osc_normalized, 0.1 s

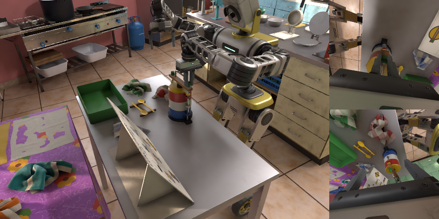R 332 -283 309, 11 41 -91, -97 26 0, 110. L 359 27 226, 0 0 -100, 100 -1 0, 17. Base. Camera 904 879 757, -36 -75 -56, -89 46 -4

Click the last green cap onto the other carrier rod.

[0.000, 0.000, 0.000, 0.000, 0.000, 0.000, -1.00, 0.000, 0.000, -0.006, 0.000, 0.000, 0.000, 1.00, 0.000, 0.000, 0.000]
